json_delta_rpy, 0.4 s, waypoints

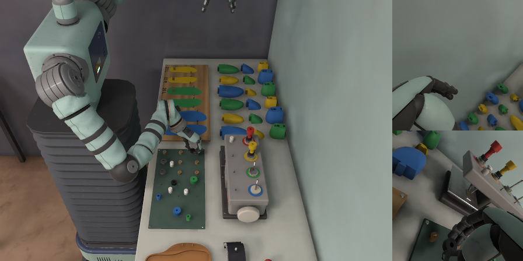R 386 -89 886, 0 0 -100, 91 -42 0, 15, tips 13 24 104, 20 52 106, 6 52 105. L 471 144 1347, 0 0 -100, -100 0 0, 81, tips 13 10 103, 18 -89 104, 3 -90 105. Base. Camera 411 -997 1873, -1 72 -70, 100 1 0

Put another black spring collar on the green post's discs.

{"right": {"position": {"x": 38.9, "y": -30.5, "z": 72.0}, "rotation": {"roll": -0.1, "pitch": 0.0, "yaw": 0.0}, "grip": 0.00, "thumb": {"thumb_x": 0.8, "thumb_y": 5.8, "thumb_z": -1.5}, "index": {"index_x": -0.9, "index_y": -2.8, "index_z": -0.9}, "middle": {"middle_x": 0.0, "middle_y": -1.8, "middle_z": -1.0}}, "left": {"position": {"x": -0.1, "y": -0.1, "z": -0.1}}, "base": {"forward": 0.0, "left": 0.1, "turn_left": 0.0}}
